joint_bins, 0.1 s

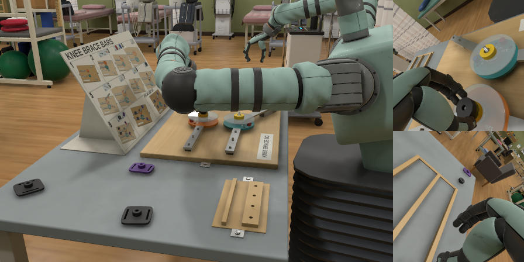R joints 60 125 -53 110 120 -45 24, 493 -481 120, 0 0 -100, 100 0 0, 42, tips 13 12 105, 18 67 105, 3 67 105. L joints 96 50 -63 94 143 -87 -28, 503 32 72, 0 1 -100, 42 91 1, 27, tips 12 -19 104, 21 -59 105, 5 -59 105. Torso joints 117. Base. Camera 72 1031 432, 38 -85 -37, -91 -41 -1

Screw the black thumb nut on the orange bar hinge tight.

128 128 128 128 128 128 128 134 128 128 128 128 128 128 128 128 128 130 137 123 145 99 153 167 98 128 128 128 128 128 128 128 128 128 128 128 128 128
